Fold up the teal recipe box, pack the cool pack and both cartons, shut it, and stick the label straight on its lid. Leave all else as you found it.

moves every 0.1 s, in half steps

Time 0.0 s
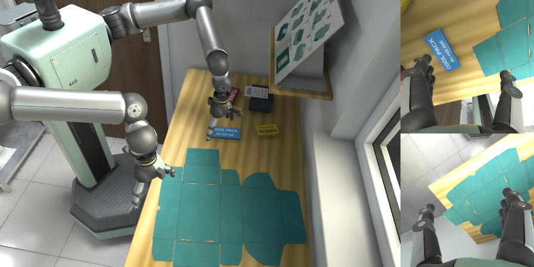C549 R467698361501600500556500583126t500425645i523574647m500574647r477574647e393607359 L523724448500600501444500417126t500576645i523426647m500426647r477426647e501629515

R497498500 L497498500
B500497501
B499490504
L497498500 B497481509
B495471513
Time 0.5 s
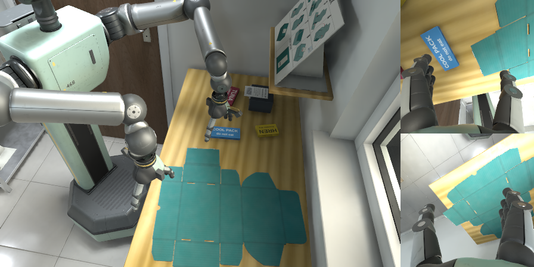C549 R466698360500600500555500584126t500425645i523574647m500574647r477574647e392607356 L521725447499600500446500416126t500576645i523426647m500426647r477426647e498629513

B494462516
B494453520
B493447523
B493441526
R497500500 B492438527
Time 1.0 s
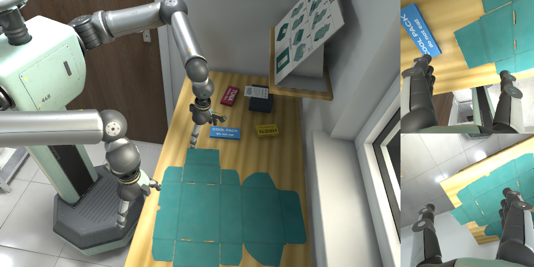C549 R457698346500600500547500588126t500425645i523574647m500574647r477574647e385607339 L504724438500600500453500412126t500576645i523426647m500426647r477426647e478629503

B492434529
B491432530
B492432530
B492432530
B492435529
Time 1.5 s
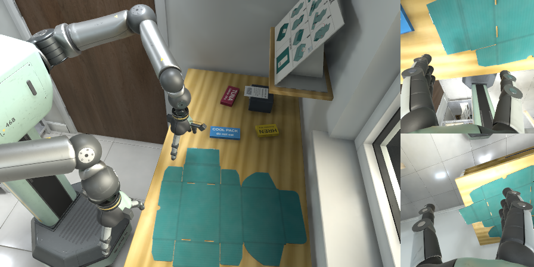C549 R448698328500600500537500593126t500425645i523574647m500574647r477574647e377607313 L484724425500600501463500407126t500576645i523426647m500426647r477426647e451629487

B492440526
B493445524
B493451522
B494459518
B495467514
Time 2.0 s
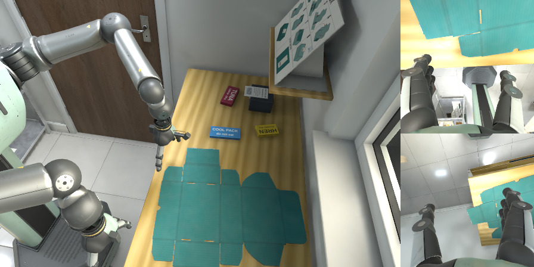C549 R442698314500600501529499596126t500425645i523574647m500574647r477574647e373607292 L471724413500600501471501404126t500576645i523426647m500426647r477426647e432629472

B497476511
B498485507
hold
hold
R497498506 L500500503 B500500500
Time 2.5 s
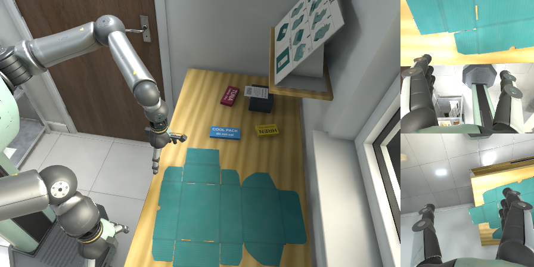C549 R441698312500600500528499596126t500425645i523574647m500574647r477574647e372607287 L468724411500600501472500404126t500576645i523426647m500426647r477426647e427629468

R493504516497492497500t500503500i500496500m500496500r500496500 L508502494499498496500t500496500i500504500m500504500r500504500
R486514525496480496500t500507500i500493500m500493500r500493500 L523506480501498490500t500493500i500508500m500508500r500508500
R479528544490464493500t500510500i500490500m500490500r500490500 L542512466500496483500t500490500i500510500m500510500r500510500
R475540565484452490500t500510500i500490500m500490500r500490500 L562520457500492477500t500492500i500504500m500504500r500504500
R470544578483444489500t500509499i500490499m500490499r500490499 L579526449500490472500t500494502i500502501m500502501r500502501
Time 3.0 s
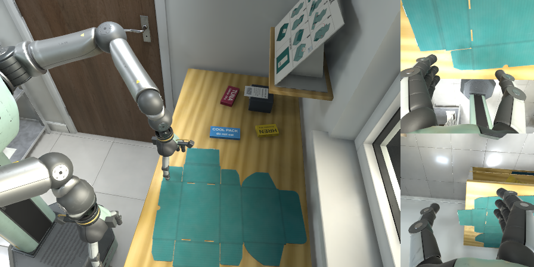C549 R437705323507599492499508600108t500436646i523561647m500561647r477561647e374607289 L480728404513599501477504403112t500565645i523435647m500435647r477435647e429632461

R468544581482440487500t500507499i500490499m500490499r500490499e524496541 L589528442500490466500t500503500i500501500m500501500r500501500
R468544578482438487500t500506500i500490500m500490500r500490500e527494549 L593528438500490463500t500501499i500504499m500504499r500504499
R468544575483438489500t500506500i500489500m500489500r500489500e528498554 L592528436499488465500t500498498i500503499m500503499r500503499
R468544572483438489500t500508500i500489500m500489500r500489500 L592530436499488465500t500496499i500502499m500502499r500502499
R469542571482440487500t500509500i500495500m500495500r500495500 L588530440500490466500t500496501i500502501m500502501r500502501
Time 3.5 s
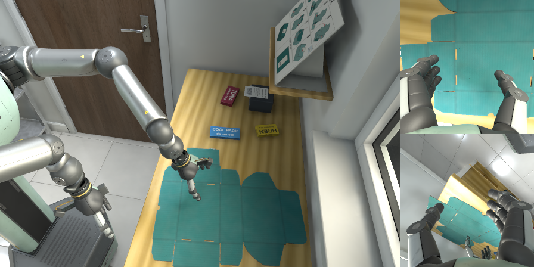C549 R430718344525595484447528580083t500445645i523545646m500545646r477545646e380606302 L506736387542591504489509401107t500564645i523439646m500439646r477439646e431641440

R469542574482440487500t500509500i500495500m500495500r500495500 L573524449499492470500t500487502i500508501m500508501r500508501
R469544576483440489500t500509500i500496500m500496500r500496500 L556516463499494476500t500499500i500501500m500501500r500501500
R468544578483440489500t500503500i500499500m500499500r500499500e531518579 L538508476500496483500t500496500i500502500m500502500r500502500
R468544575483442489500t500505500i500495500m500495500r500495500e528522585 L521504484500498489500t500504499i500496500m500496500r500496500
R470540567484448490500t500499499i500499500m500499500r500499500 L507502493t500503499i500497500m500497500r500497500
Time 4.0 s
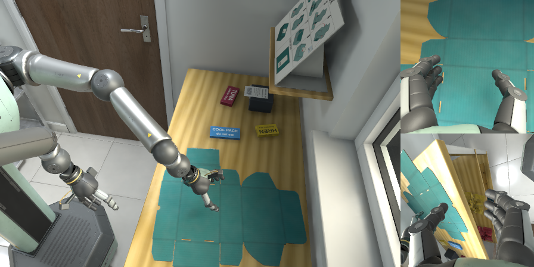C549 R422730364544589487418545535070t500453645i523541647m500541647r477541647e389609323 L519740379556583506495510401101t500560646i523441647m500441647r477441647e429651424

R475534557486456492500t500503499
R482524541492470494500t500504500
R489514525496482496500t500509500i500496500m500496500r500496500e511524514
R492506511t500501500i500501500m500501500r500501500e507518499
R496500501t500501500i500501500m500501500r500501500
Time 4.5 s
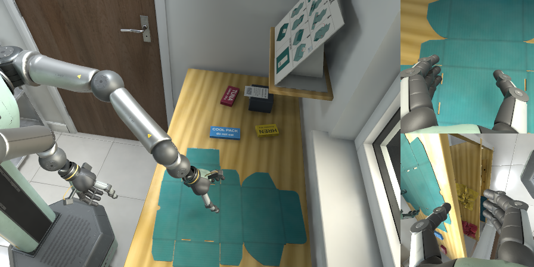C549 R419735372549587491415550515064t500458645i523539647m500539647r477539647e392615333 L519740379556583505495510401104t500562645i523440647m500440647r477440647e429651424

R499498499500500500500 L497496500
hold
hold
hold
R497498497
L496498501
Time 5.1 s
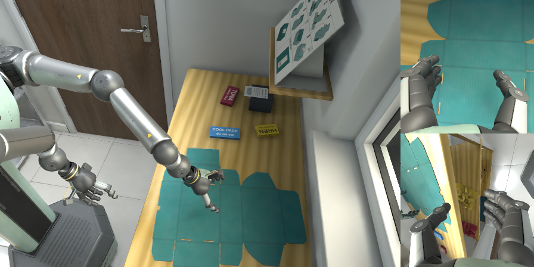C549 R419735372549587491415550515066t500458645i523541646m500541646r477541646e392615333 L519740379556583505495510401104t500562645i523440647m500440647r477440647e429651424

hold
R497498500 L496496501
hold
hold
R497512500e511526486 L499516499
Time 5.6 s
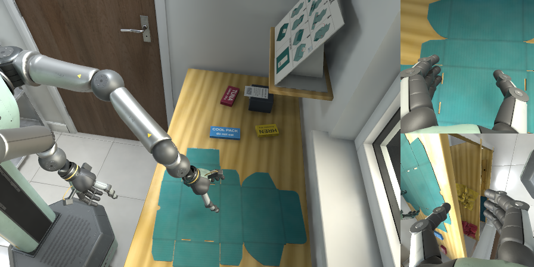C549 R419735372549587491415550515066t500458645i523541646m500541646r477541646e392615333 L519740379556583505495510401104t500562645i523440647m500440647r477440647e429651424

R499524501e520548480 L500534497
R500530500e518550482 L500542497
R500524500e513540487 L500536500
R497514500e507524493 L496532501
Re503510497 L493526501
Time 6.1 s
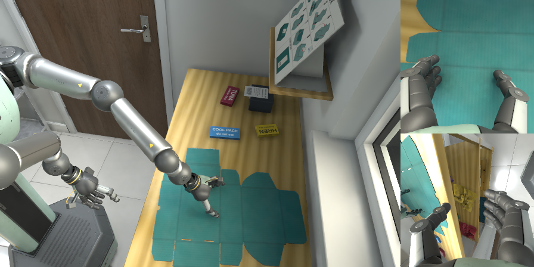C549 R420741372549587491415550515066t500458645i523541646m500541646r477541646e396625330 L519751379556583506495510401104t500562645i523440647m500440647r477439647e428658420

L483514506499500504500
L469514511500502511500
L460514514499502516500
L458512514499502516500
L458512514499502516500r500502500
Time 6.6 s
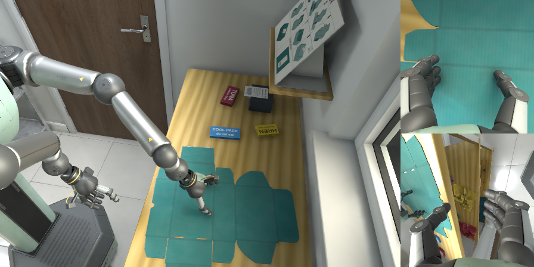C549 R419741372549587491415550515066t500458645i523541646m500541646r477541646e396625330 L512751381549587504493509401105t500563645i523440647m500440647r477437646e429656425

L459512513499502516500r500503500
L458512514499502516500
L458512514499502516500r500504501
L458512514499502516500
L458512514499502516500t500498501r500504502
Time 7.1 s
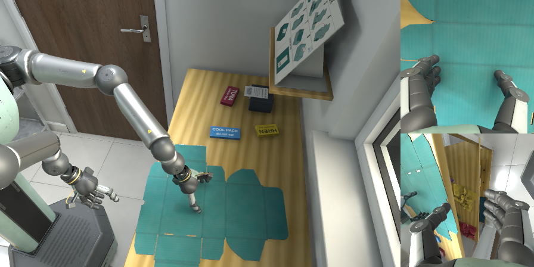C549 R419741372549587491415550515066t500458645i523541646m500541646r477541646e396625330 L503751384537593502490506401106t500563645i523440647m500440647r477437645e431652432

L458512514499502516500r500505502
L458512514499502516500
L459512513499502516500r500506502
L459514513499502516500r500506502
L460514514499502516500t500497501r500506502
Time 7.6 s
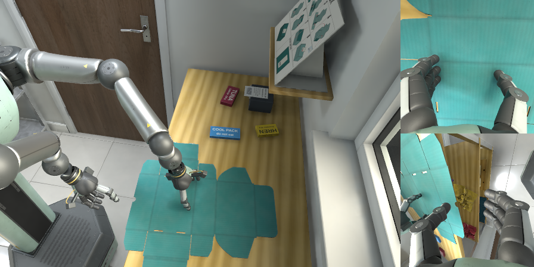C549 R419741372549587491415550515066t500458645i523541646m500541646r477541646e396625330 L495751387526596502488505401105t500563645i523440647m500440647r477438646e432650437

L458514514499502516500r500507502
L458514514499502516500
L459514516499504516500t500497500
L459514516497504514500r500507502
L458514514497502514500t500497500
